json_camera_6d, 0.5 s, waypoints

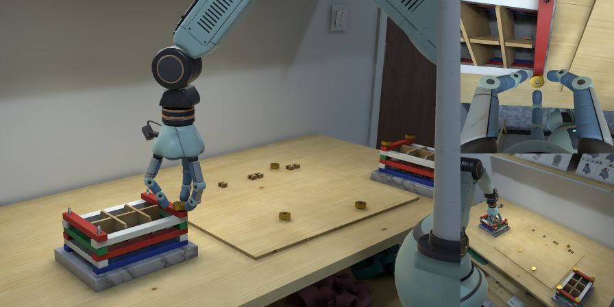R -95 87 1110, -1 96 28, 96 -7 27, 38, tips 0 -27 146, 23 14 146, -23 13 146. Base. Camera 514, 1 -96 -28
{"arm": {"position": [-0.095, 0.087, 1.110], "rotation": [-0.277, -0.273, 0.921, 0.961, -0.069, 0.269], "gripper": 0.038, "thumb": [0.000, -0.027, 0.146], "index": [0.023, 0.014, 0.146], "middle": [-0.023, 0.013, 0.146]}, "base": [0.000, 0.000, 0.000]}

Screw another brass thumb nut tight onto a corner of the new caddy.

{"arm": {"position": [-0.028, 0.053, 1.142], "rotation": [-0.621, -0.227, 0.751, 0.784, -0.166, 0.598], "gripper": 0.038, "thumb": [0.000, -0.028, 0.146], "index": [0.023, 0.013, 0.146], "middle": [-0.023, 0.013, 0.146]}, "base": [0.000, 0.000, 0.000]}
